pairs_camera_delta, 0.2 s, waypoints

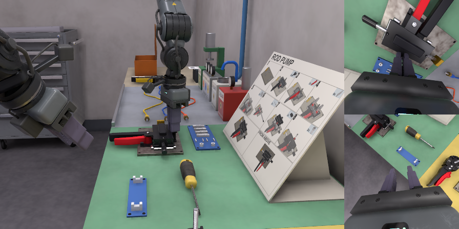R -171 42 583, 37 57 73, 82 17 -55, 32. L 5 37 976, 0 95 31, -40 -28 87, 8. Base. Camera 388, 0 -95 -31

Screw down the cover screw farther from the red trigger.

R: position x=+0 y=+0 z=+0 | L: position x=+1 y=+0 z=+0 rotation rx=+0.0 ry=-0.1 rz=+0.0 grip=+7 | base forward=+0 left=+0 turn_left=+0.0
